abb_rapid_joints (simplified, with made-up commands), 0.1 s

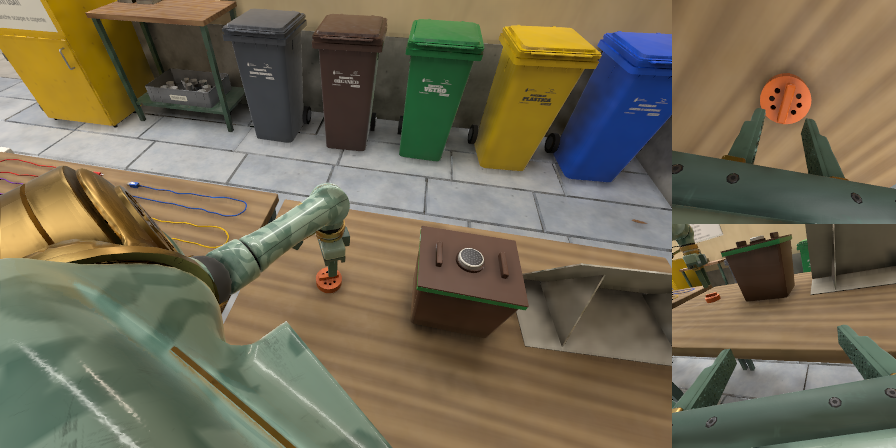R joints -18 22 4 74 144 -76 78, 305 -257 92, 60 79 -15, 80 -60 2, 110. L joints 10 30 -1 80 65 -108 4, 385 430 81, 0 0 -100, 46 89 0, 41. Torso joints 501. Base. Head 48 47. Camera 77 60 739, 46 51 -73, 75 -66 0
T_ROB_R: MoveAbsJ [-18.1,22.1,4.4,73.9,144.3,-75.5,77.7], v10, fine, tool0;
T_ROB_R: g_MoveTo 110.0;
T_ROB_L: MoveAbsJ [10.2,29.9,-1.5,80.1,64.6,-108.5,3.8], v10, fine, tool0;
T_ROB_L: g_MoveTo 40.5;
Set_torso [500.9];
Set_base [0.0,0.0,0.0];
Set_head [48.4,46.7];

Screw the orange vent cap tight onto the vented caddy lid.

T_ROB_L: MoveAbsJ [10.3,29.7,-2.1,77.8,63.1,-105.4,1.3], v100, fine, tool0;
